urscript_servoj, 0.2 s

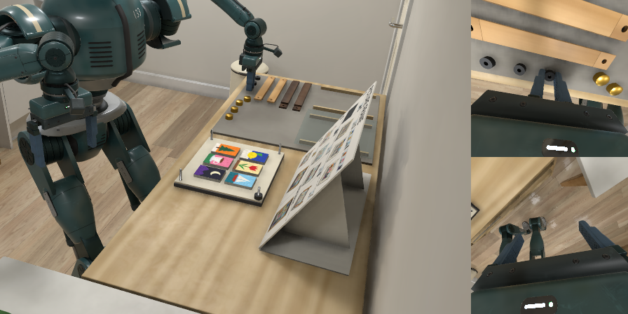R joints 87 76 -69 130 -80 104 -126, 327 -302 975, 0 -1 -100, 0 -100 1, 110. L joints 65 129 -96 118 92 -60 11, 134 559 822, 0 0 -100, 41 -91 0, 19. Torso joints 330. Base. Camera 1136 -782 1504, -53 68 -51, 76 64 7
servoj([1.5146, 1.3307, -1.2106, 2.2621, -1.3894, 1.8199, -2.1910]) # right
rq_move(0) # right
servoj([1.1308, 2.2562, -1.6801, 2.0605, 1.6112, -1.0452, 0.1969]) # left
rq_move(211) # left
set_torso([0.330])
set_base([0.000, 0.000, 0.0000])

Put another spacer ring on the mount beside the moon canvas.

servoj([1.5141, 1.3329, -1.2106, 2.2625, -1.3896, 1.8188, -2.1928]) # right
servoj([1.1221, 2.2947, -1.6056, 2.0808, 1.6537, -1.1037, 0.1802]) # left
rq_move(255) # left
set_base([0.000, 0.000, 0.0001])
